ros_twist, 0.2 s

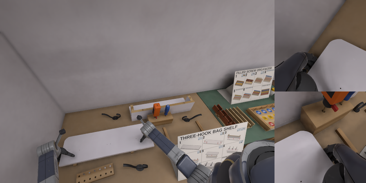R 435 -146 891, -4 38 -93, 37 -85 -37, 77, tips 15 3 124, 20 99 124, 4 90 125, -12 91 121, -28 93 108. L 432 373 891, -4 -38 -93, -38 -85 36, 80, tips 15 -2 124, 20 -101 123, 4 -93 125, -12 -91 121, -27 -90 109. Base. Camera 113 -16 1707, 69 -14 -71, -20 -98 0

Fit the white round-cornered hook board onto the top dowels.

right_twist: {linear: {x: 0.007, y: -0.041, z: 0.004}, angular: {x: -0.08, y: 0.03, z: -0.10}}
right_gripper: {position: 0.058}
right_thumb: {thumb_x: 0.000, thumb_y: 0.000, thumb_z: 0.000}
right_index: {index_x: -0.002, index_y: -0.018, index_z: -0.001}
right_middle: {middle_x: 0.000, middle_y: 0.000, middle_z: 0.000}
right_ring: {ring_x: 0.000, ring_y: 0.000, ring_z: 0.000}
right_little: {little_x: 0.000, little_y: 0.000, little_z: 0.000}
left_twist: {linear: {x: 0.001, y: 0.031, z: 0.010}, angular: {x: 0.06, y: 0.00, z: 0.06}}
left_gripper: {position: 0.064}
left_thumb: {thumb_x: 0.000, thumb_y: 0.000, thumb_z: 0.000}
left_index: {index_x: 0.002, index_y: 0.020, index_z: 0.004}
left_middle: {middle_x: 0.000, middle_y: 0.000, middle_z: 0.000}
left_ring: {ring_x: 0.000, ring_y: 0.000, ring_z: 0.000}
left_little: {little_x: 0.000, little_y: 0.000, little_z: 0.000}
cmd_vel: {linear: {x: 0.000, y: 0.000}, angular: {z: 0.00}}
